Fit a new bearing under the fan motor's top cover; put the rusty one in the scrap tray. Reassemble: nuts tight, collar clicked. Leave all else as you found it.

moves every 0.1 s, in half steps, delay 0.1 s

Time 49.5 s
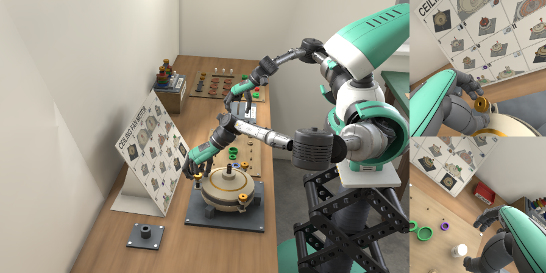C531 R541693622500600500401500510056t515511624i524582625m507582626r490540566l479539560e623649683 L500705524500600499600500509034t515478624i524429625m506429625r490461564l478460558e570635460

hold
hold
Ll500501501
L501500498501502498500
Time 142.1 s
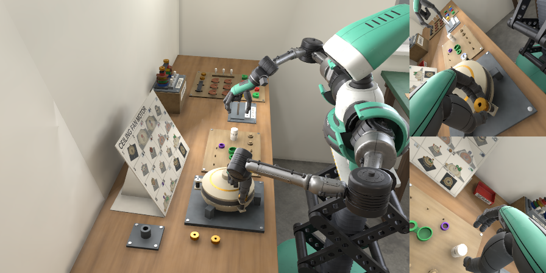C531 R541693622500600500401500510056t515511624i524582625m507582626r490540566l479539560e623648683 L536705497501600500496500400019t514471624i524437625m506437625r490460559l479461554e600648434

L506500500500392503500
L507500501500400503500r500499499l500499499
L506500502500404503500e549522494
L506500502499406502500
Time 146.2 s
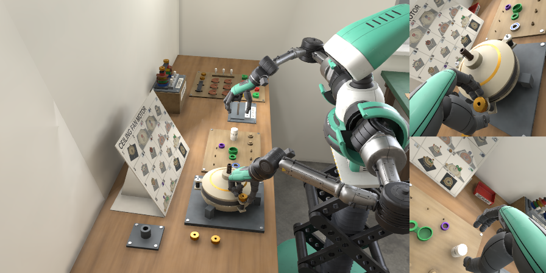C531 R541693622500600500401500510056t515511624i524582625m507582626r490540566l479539560e623648683 L537705497500600499558499419034t515478624i524428626m506428626r490460566l478461559e617654429

L499500502501608498500
L499500502501610498500
L499500502501612498500e403464544
L499498502500612500500
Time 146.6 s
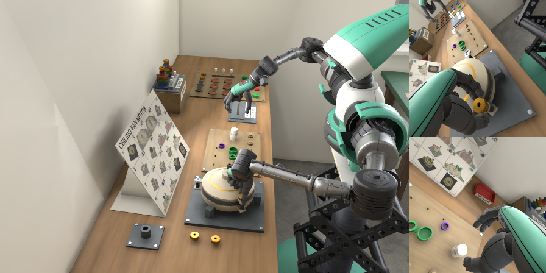C531 R541693622500600500401500510056t515511624i524582625m507582626r490540566l479539560e623648683 L536705497500600500483500401034t515478624i524428626m506428626r490460566l478461559e600647434

L499498502498610499500
L500500503498610499500e424482559
L502500501498612499500
L500498500498612499500e447474557
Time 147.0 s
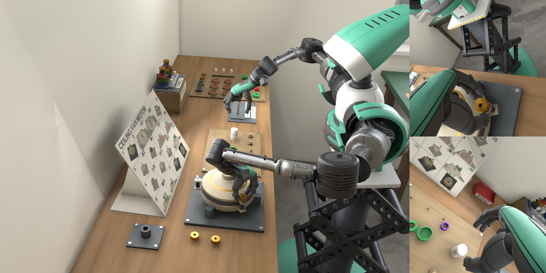C531 R541693622500600500401500510056t515511624i524582625m507582626r490540566l479539560e623648683 L536705498500600501416500445034t515478624i524428626m506428626r490460566l478461559e582642446

L501500498497610500500
L501498498497610500500e469482540
L501502498497612500500
L498500499497598500500e487484518
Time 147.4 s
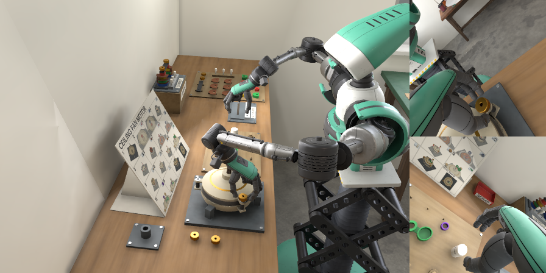C531 R541693622500600500401500510056t515511624i524582625m507582626r490540566l479539560e623648683 L536705498500600501403500524034t515478624i524428626m506428626r490460566l478461559e572638456

L498498499497556500500
hold
hold
hold
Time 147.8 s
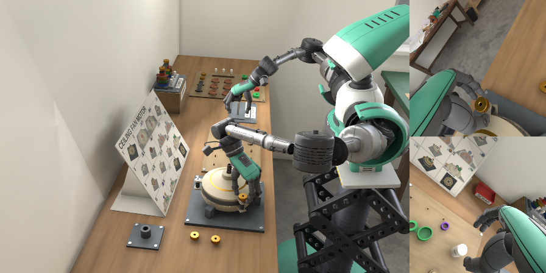C531 R541693622500600500401500510056t515511624i524582625m507582626r490540566l479539560e623649683 L536705498500600500424500565034t515478624i524428626m506428626r490460566l478461559e571636458

Lt500496500i500505500m500505500
L500500500500498500500t500495500i500506500m500506500
Lt500495500i500506500m500506500
L500500500500496500500t500495500i500506500m500506500
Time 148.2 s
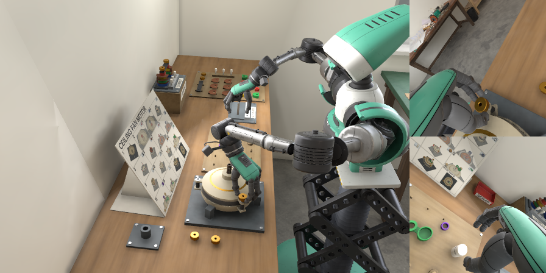C531 R541693622500600500401500510056t515511624i524582625m507582626r490540566l479539560e623649683 L536705498500600500423500564025t515474624i524433626m506433626r490460566l478461559e571636458

L500500500500494500500t500496500i500506500m500506500
L500500500500486500500t500500499i500502499m500501499
L501500498502448501500t500493498i499505498m500503498r500500499
L500500497502406501500t501485496i498507498m500506497r500500497l501500497e510514482
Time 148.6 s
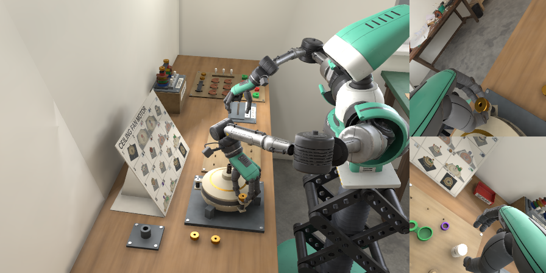C531 R541693622500600500401500510056t515511624i524582625m507582626r490540566l479539560e623649683 L536705498500600500417500556021t515473624i524436626m506436626r490460566l478461559e571637458

L500500497502388501500t503480494i498509497m500508496
L500500497500384500500r500500497e535510459
L503500497500384500500t505481494i499510497m499509497r500500497l501500498
L503500497500384503500l501500498
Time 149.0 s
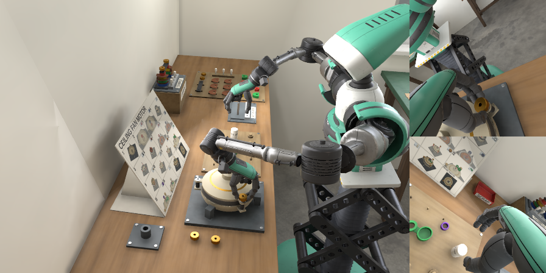C531 R541693622500600500401500510056t515511624i524582625m507582626r490540566l479539560e623648683 L536705498500600500403500477018t513471624i524437625m507437625r490460562l479461556e575640452

L505500497500384503500r500500497l500500498e572516435
L505500497502384501500m500508497l500500498
L505500497502384501500t506481494r500499497l500500498
L505500497502384501500
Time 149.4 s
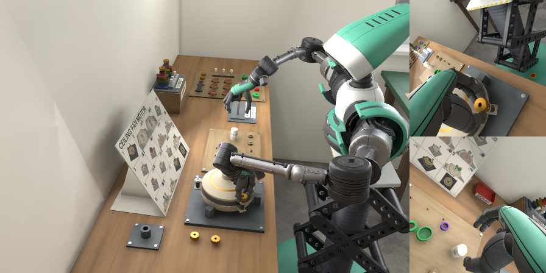C531 R541693622500600500401500510056t515511624i524582625m507582626r490540566l479539560e623648683 L536705498500600499453499412018t513471624i524437625m506438625r490460559l479461554e589643440

L507500498502382501500i498509497l500499498
L507500498500384503500r499499498
L507500501500392503500
L507500501502400501500e567534488
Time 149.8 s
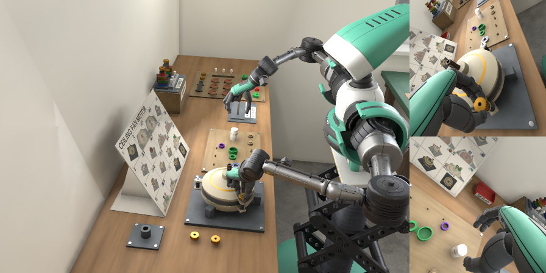C531 R541694622500600500401500510056t515511624i524582625m507582626r490540566l479539560e623648683 L536705497500600499536499407018t513470624i524436625m506437625r490459557l479460552e610651431

L506500502502404501500t507482495i498511497r500498499l500499500
L506500502499406502500
L507498504499406502500
L506498505499404502500
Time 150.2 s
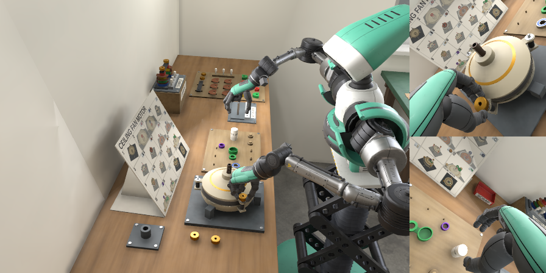C531 R541693622500600500401500510056t515511624i524582625m507582626r490540566l479539560e623649683 L536705497500600500588500453018t515470624i524436626m506437625r490457556l478459551e620656429

L503500505500404503500
L503498505500398503500e412464518
L503498505500390500500e384446536
L500498506500386500500e367438556
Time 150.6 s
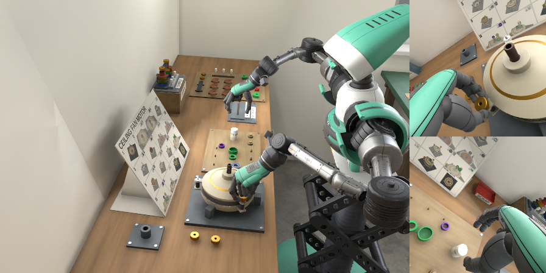C531 R541693622500600500401500510056t515511624i524582625m507582626r490540566l479539560e623648683 L537705497500600501597499525018t515470624i524435626m506437625r490457556l478459551e610651431

L500498506499384502500
L499498504497384500500e386460577
L499498504497384500500
Re502500501 L499498504497384500500e427470572
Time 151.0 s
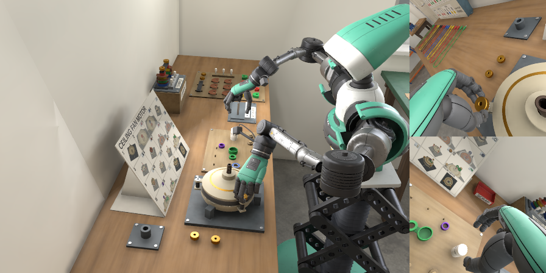C531 R541693622500600500401500510056t515511624i524582625m507582626r490540566l479539560e623648683 L537705498500600501544499590018t516470624i524436626m506437625r490457556l478459551e585641443

Re502500501 L499498502500386500500e448458566
L499498502500418500500
L499498502498464499500
hold
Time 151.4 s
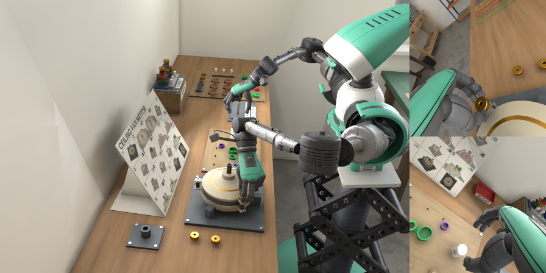C531 R541693622500600500401500510056t515511624i524582625m507582626r490540566l479539560e623648683 L537705498500600500477500597018t516470624i524436626m506438625r490457556l478459551e574635455

hold
L500498500500510500500t502484495m500507497
L500498500500522500500t501493498i499505499m500503499
L500498500500536500500t499500500i500499500m500499500e513490488
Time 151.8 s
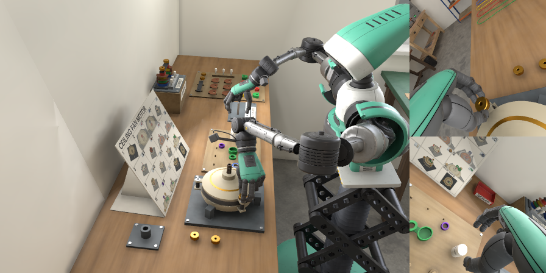C531 R541693622500600500401500510056t515511624i524582625m507582626r490540566l479539560e623648683 L537705498500600500481500598018t517470624i524436626m506438625r490457556l478459551e573635456

L500498500500552500500t500501500
L500500500500578500500t500501500i500499500m500498500
L501500498500598500500t500502500i500498500m500498500e552504450
L501498498500608500500t500504500i500497500m500496500
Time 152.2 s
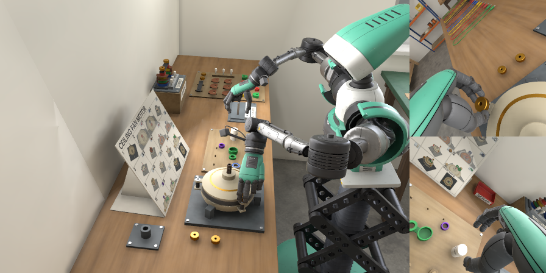C531 R541693622500600500401500510056t515511624i524582625m507582626r490540566l479539560e623648683 L537705498500600500528500596023t517472624i524433626m506436626r490457556l478459551e578634451

L503500500500610500500t499506500i500494499m500492499r500502504l500501502
Re501500498 L502500501500610500500t499504500i500496499m500494499r500501503l501502505e608574424
L501500498500610500500t499502500m500497500r500502507l500501504
L500500494498608499500r500500504
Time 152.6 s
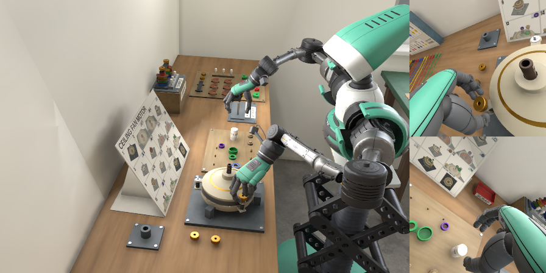C531 R541693622500600500401500510056t515511624i524582625m507582626r490540566l479539560e623649683 L537705498501600500590499544034t516478624i524428625m506428625r490458559l478460555e596643436

L500500497500606500500t499500500i499501500r500500504l500500502
L498502499501602498500r500500502
L500502497501598498500r500500502
L498500499501594498500l501500502
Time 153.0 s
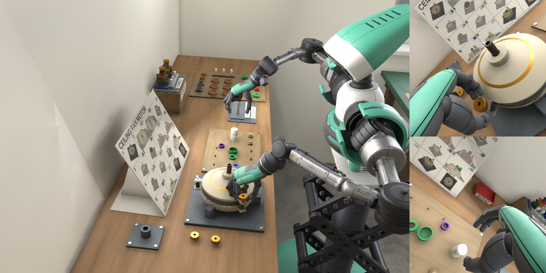C531 R541693622500600500401500510056t515511624i524582625m507582626r490540566l479539560e623649683 L537705498501600499595499469034t515478625i523429625m506428625r490459564l478460557e617655429

L497500497501592498500r500501501
L497500497501594498500r500501501
L498500499503600497500r500501501l500500501
L499500502503604497500
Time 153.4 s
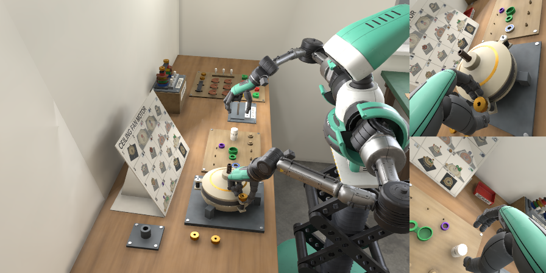C531 R541693622500600500401500510056t515511624i524582625m507582626r490540566l479539560e623649683 L536705497500600499552499415034t515478625i523429625m506429625r490460565l479460559e617654429

L499500502501608498500
L499500502501610498500e408462532
L499498502501612498500
L499498502500612500500
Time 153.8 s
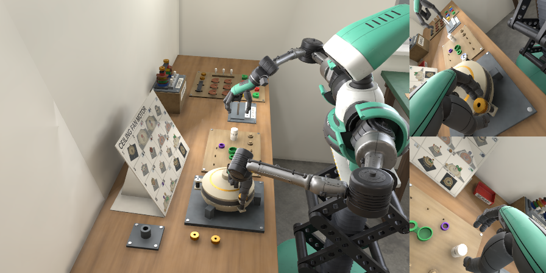C531 R541693622500600500401500510056t515511624i524582625m507582626r490540566l479539560e623649683 L536705497500600500475500403034t515478625i523429625m506429625r490460566l478460559e600647434

L500500503498610499500e413476557
L500500503498610499500
L500500500498610499500e431484560
L500500500498612499500e443478559
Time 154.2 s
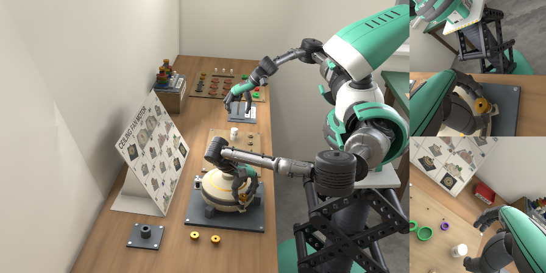C531 R541693622500600500401500510056t515511624i524582625m507582626r490540566l479539560e623649683 L536705498500600501412500452034t515478625i523429625m506429625r490460566l478460559e582642445

L503500500497612500500
L503498500497610500500e468482541
L501500498497610500500
L498498499497600500500e489482519
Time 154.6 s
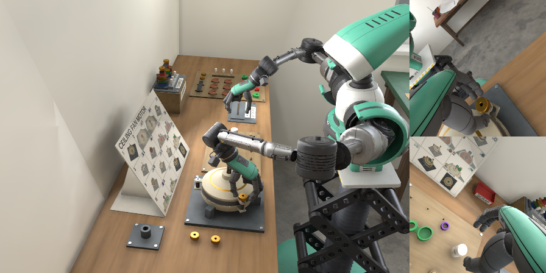C531 R541693622500600500401500510056t515511624i524582625m507582626r490540566l479539560e623649683 L536705498500600501405500532034t515478625i523429625m506429625r490460566l478460559e572639456

L498500499497560500500
L500500497500522500500
L501500498500504500500
hold
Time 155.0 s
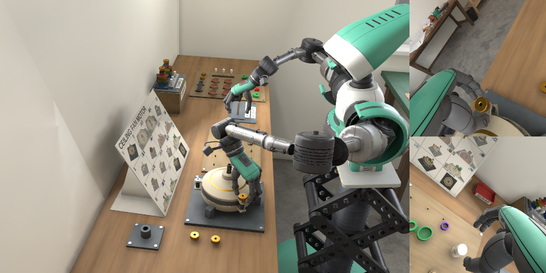C531 R541693622500600500401500510056t515511624i524582625m507582626r490540566l479539560e623649683 L536705498500600500424500565034t515478625i523429625m506429625r490460566l478460559e571637458

Lt500496500i500503500m500503500
L500500500500498500500t500495500i500504500m500505500
Lt500495500i500505500m500505500
L500500500500496500500t500495500i500505500m500505500
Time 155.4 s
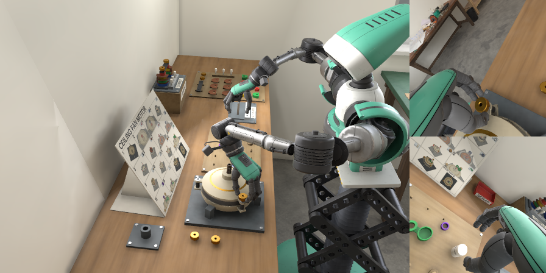C531 R541693622500600500401500510056t515511624i524582625m507582626r490540566l479539560e623649683 L536705498500600500424500565027t515474625i523432625m506432625r490460566l478460559e571637458

Lt500495500i500505500m500505500
L500500500500494500500t500501500i500505500m500505500
L501500498500482500500i500499500m500503500
L500500497502442501500t501491498i500504499m500503499r500500499
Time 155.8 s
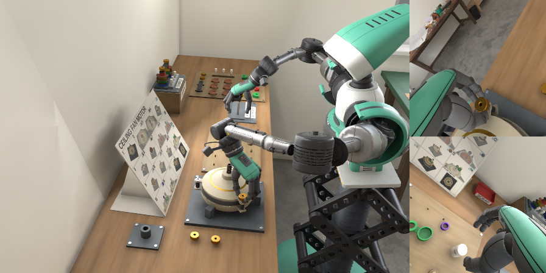C531 R541693622500600500401500510056t515511624i524582625m507582626r490540566l479539560e623649683 L536705498500600500421500561022t515473625i524436626m506437626r490460566l478460559e571637458

L498500499500404503500t502482495i499506498m500505497r500500497l500500498e511514481
L500500497500388500500t503478493i499509497m500507496l501500497
L501500496500384500500m499508496r500500497e536510457
L504500495500384500500t504480494i499509497r500500497l501499498
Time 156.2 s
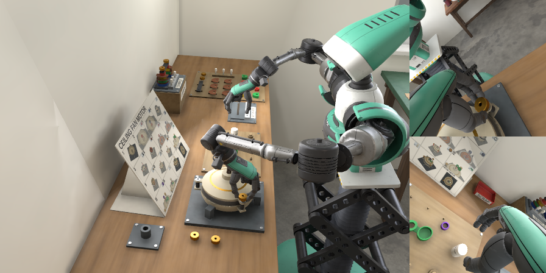C531 R541694622500600500401500510056t515511624i524582625m507582626r490540566l479539560e623649683 L536705498500600500400500497019t513471624i524436625m507437625r490460563l479460557e573640454

L504500495502384501500r500500497l500500498
L505500497502384501500r500500497l500500498e574516437
L505498497500382500500
L507500498500382500500t506480494r500499497l500499498
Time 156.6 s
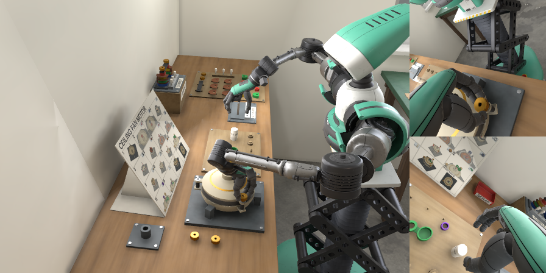C531 R541693622500600500401500510056t515511624i524582625m507582626r490540566l479539560e623649683 L536705498500600499437500422019t513471624i524437625m506437625r490460560l479460554e585642443

L507500498500384503500
L507500498500384503500
L507500501502386501500m500509497r499499499l500499498e598546467
L507500501502392501500
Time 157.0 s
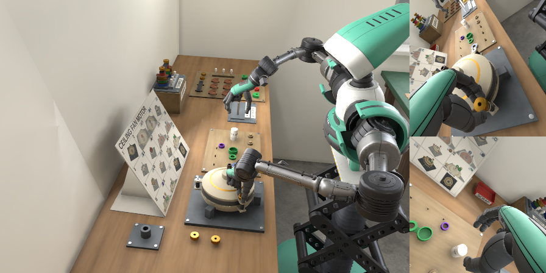C531 R541693622500600500401500510056t515511624i524582625m507582626r490540566l479539560e623648683 L536705497500600499519499402019t513470624i524436625m505436625r490459557l478459553e605649432

L506498502502398501500
L506498502500404503500t507481494i498510497r500499499e548520496
L507498504500406503500
L506498505500406503500
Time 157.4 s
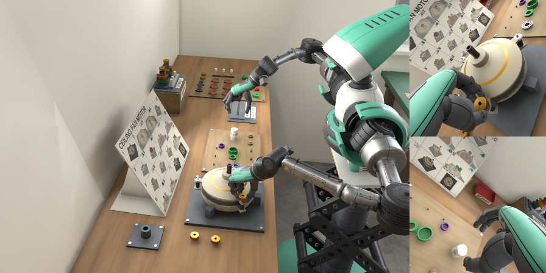C531 R541693622500600500401500510056t515511624i524582625m507582626r490540566l479539560e623649683 L536705497500600500580500440019t514470624i524436625m505436625r490458556l478458551e619655429

L503498505500404500500
L503498505500404500500
L503498505499398502500e411462519
Re499496502 L502498507499388502500e383444537
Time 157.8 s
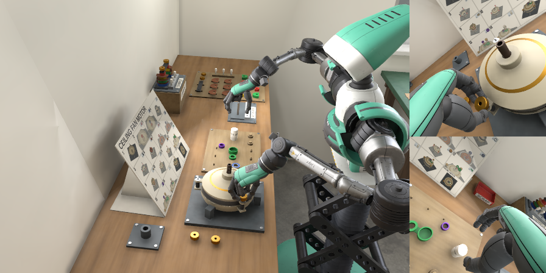C531 R541693622500600500401500510056t515511624i524582625m507582626r490540566l479539560e623649683 L537705497501600501600499507019t516470624i524435625m505437625r490458556l478458551e614653430

L500498506499384502500
L499498504499384502500
L499496504499384502500t502482494r500499499e390458578
L497496503499384502500
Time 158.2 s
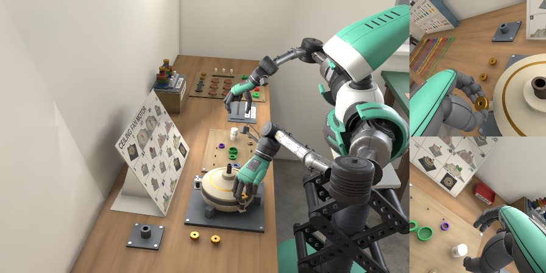C531 R541693622500600500401500510056t515511624i524582625m507582626r490540566l479539560e623649683 L537705498500600501560499580018t516470624i524435625m505437625r490458556l478458551e590643440

Re502498501 L497498503497384500500e428468573
Re502502501 L499498502498388499500e448462566
L499496502497422500500
hold
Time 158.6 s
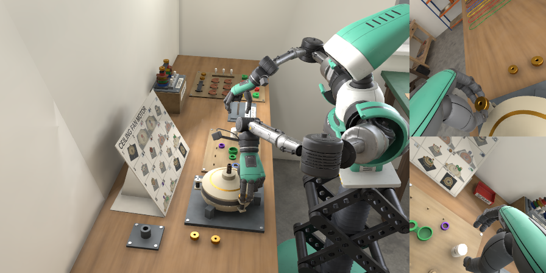C531 R541693622500600500401500510056t515511624i524582625m507582626r490540566l479539560e623648683 L537705498500600500483500599018t515470624i524435625m505437625r490457556l478458551e575636454

L500498500500494500500
hold
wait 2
L500496500
hold
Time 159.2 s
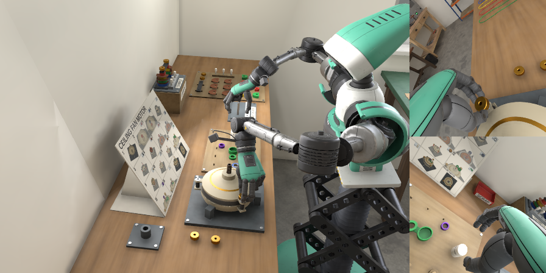C531 R541693622500600500401500510056t515511624i524582625m507582626r490540566l479539560e623648683 L537705498500600500476500597018t516470624i524435625m505437625r490457556l478458551e573635456

L498496499
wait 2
L500496500500508500500t501489497i499507498m500505498
L500496500500520500500t500498500i500501500m500501500
L500496500500536500500t500501500i500499500m500499500e513490488
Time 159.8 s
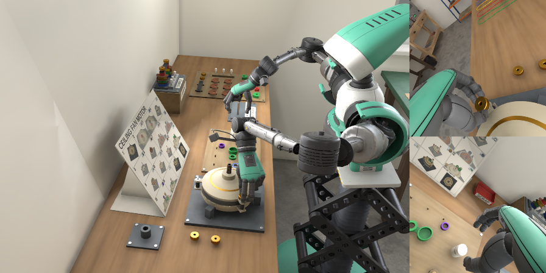C531 R541693622500600500401500510056t515511624i524582625m507582626r490540566l479539560e623648683 L537705498500600500481500598019t516471624i524435625m505437625r490457556l478458551e573635456

L500496500500554500500t500501500i500499500m500498500
L501498498500578500500t500502500i500498500m500498500
L503500497500598500500t500502500i500498500m500498500e554506448
L503500497500608500500t500505500i500495500m500493500r500502502l500501502
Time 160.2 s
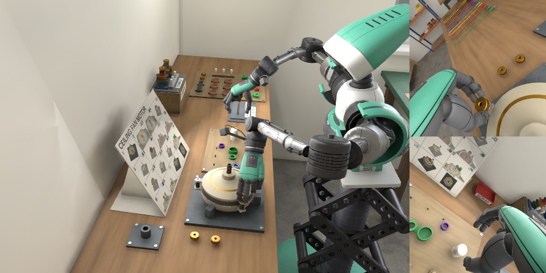C531 R541693622500600500401500510056t515511624i524582625m507582626r490540566l479539560e623648683 L537704498500600500528500596024t516473625i524433626m505435626r490457556l478458551e578634451

L503500500498610499500i500496500r500501503l500501503
L503500500498610499500t499503500m501496500r500502507l501502506e604570426
L501500498500610500500
L500500497500608500500r500501503l500500503
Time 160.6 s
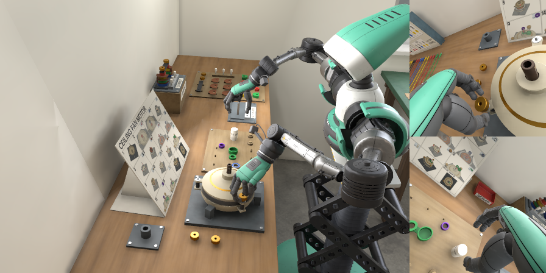C531 R541694622500600499401500510056t515511624i524582625m507582626r490540566l479539560e623648683 L537705498501600500590499545033t515477625i524428626m506428626r490459561l478460556e596643436

L500500497500606500500r500500502l500500502
L500502500501602498500r500500502
L498502499501598498500r500500502l501501502e546516492
L498500499501596498500r500500502
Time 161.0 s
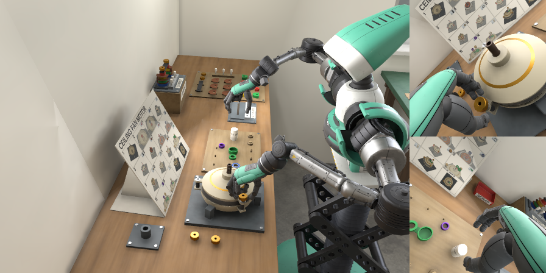C531 R541693622500600500401500510056t515511624i524582625m507582626r490540566l479539560e623649683 L537704498500600499595499469034t515477625i524428626m506429626r490460564l478461558e618655429

L498502499503596497500
L498500499503598497500r500500501
L497500500503600497500
L497500500501604498500
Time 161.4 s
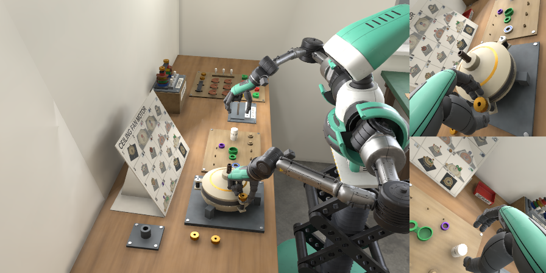C531 R541693622500600500401500510056t515511624i524582625m507582626r490540566l479539560e623648683 L536705497500600499551499414034t515477625i524428626m506429626r490460566l479461559e617654429

L499498502501608498500
L499498502501610498500e406462534
L499500502501612498500
L499498502501612498500
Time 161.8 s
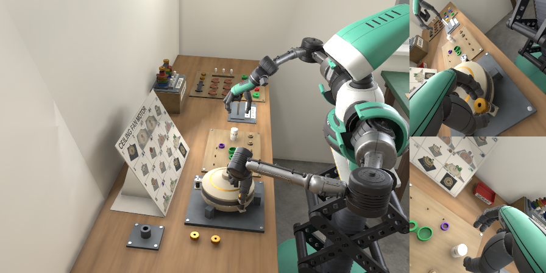C531 R541693622500600500401500510056t515511624i524582625m507582626r490540566l479539560e623648683 L536704497500600500474500404034t515477625i524428626m506429626r490460566l479461559e600647434

L500502503500612497500e411478559
L500500503498610499500
L502500501497610500500e434476560
L502500501497610500500
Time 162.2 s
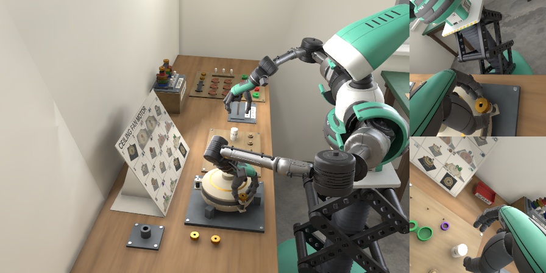C531 R541693622500600500401500510056t515511624i524582625m507582626r490540566l479539560e623648683 L536705498500600501411500454034t515477625i524428626m506429626r490460566l479461559e582643446

L501498498497612500500e459478549
L501500498498612499500
L500500497498610499500
L500502497497596500500e487488518
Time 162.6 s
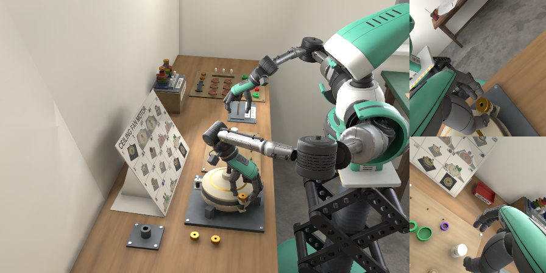C531 R541693622500600500401500510056t515511624i524582625m507582626r490540566l479539560e623648683 L536704498500600501406500534034t515477625i524428626m506429626r490460566l479461559e572638456

L498498499497556500500
hold
L500498500
hold
